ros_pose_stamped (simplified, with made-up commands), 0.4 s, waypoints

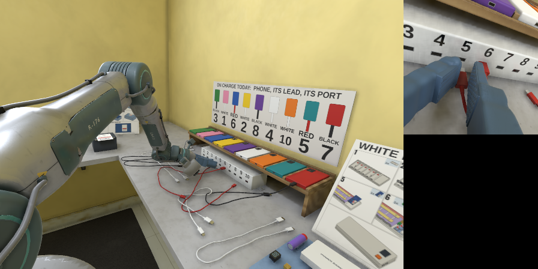R 464 634 41, 94 7 -34, 12 -98 13, 13. Base. Camera 235 -168 426, 20 94 -28, 98 -19 4
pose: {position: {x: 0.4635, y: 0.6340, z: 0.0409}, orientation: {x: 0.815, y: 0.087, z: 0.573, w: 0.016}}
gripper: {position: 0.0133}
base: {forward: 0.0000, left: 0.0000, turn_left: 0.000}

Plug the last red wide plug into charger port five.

pose: {position: {x: 0.4793, y: 0.6385, z: 0.0425}, orientation: {x: 0.814, y: 0.074, z: 0.576, w: 0.027}}
gripper: {position: 0.0073}
